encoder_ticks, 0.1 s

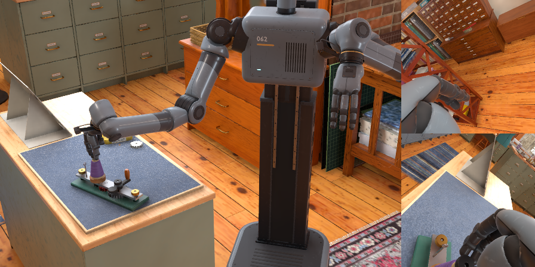R joints 27 15 35 73 -39 -110 95, 441 -595 158, 0 0 -100, -73 -69 0, 21, tips 17 28 123, 25 66 125, 6 65 124, -13 40 67. L joints 44 64 -19 127 60 -98 53, 566 219 444, 0 1 -100, -100 1 0, 96, tips 17 13 122, 29 -106 123, 6 -107 125, -18 -107 121. Torso joints 719. Base. Camera 1977 253 1094, -85 -26 -45, -27 96 -3
2350,2222,2444,2884,1602,793,3128,21,17,28,123,25,66,125,6,65,124,-13,40,67,2554,2781,1837,3496,2726,928,2646,96,17,13,122,29,-106,123,6,-107,125,-18,-107,121,719,0,0,2048

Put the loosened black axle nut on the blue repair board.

2298,2209,2421,2963,1628,846,3017,5,18,40,121,24,58,123,6,61,123,-13,40,64,2553,2782,1839,3498,2727,928,2647,96,17,13,122,29,-106,123,6,-107,125,-18,-107,121,719,0,0,2048
